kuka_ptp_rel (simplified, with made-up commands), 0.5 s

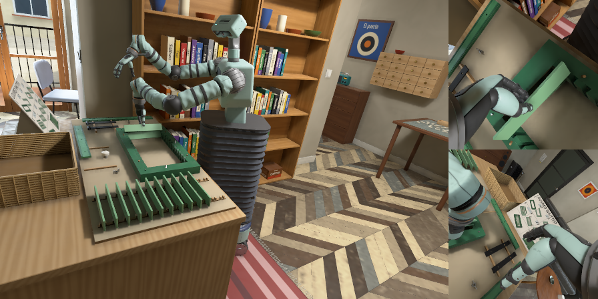R joints 77 17 -17 71 84 -113 32, 613 -25 301, 0 0 -100, 70 72 0, 81, tips 13 -10 103, 18 89 104, 3 90 105. L joints 65 31 -52 81 105 -123 31, 492 130 82, -26 59 -77, -31 70 64, 1, tips 13 -33 104, 19 -47 105, 6 -46 105. Torso joints 255. Base. Camera 275 1520 600, -15 -90 -40, -99 11 13

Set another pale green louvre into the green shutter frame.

L: PTP_REL {A1 -1.64, A2 0.92, A3 0.58, A4 2.77, A5 -1.43, A6 0.64, A7 -3.84}
L: GRIP(0.1)
